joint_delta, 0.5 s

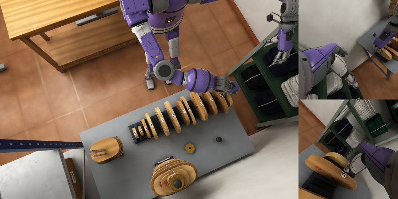R joints 81 -7 -84 60 -111 45 142, 472 237 119, 25 3 -97, -11 99 0, 12, tips 15 33 124, 24 61 125, 6 61 125, -10 40 59. L joints 92 110 -73 125 82 -50 21, 366 428 323, 0 0 -100, -100 0 0, 96, tips 15 12 123, 21 -106 124, 4 -106 125, -13 -107 122. Torso joints 476. Base. Camera 630 -283 1187, -23 6 -97, 28 96 0

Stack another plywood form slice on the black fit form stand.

R667526488600613619532488t503525490i498488496m499489495r500501497 L501501501501500499500500
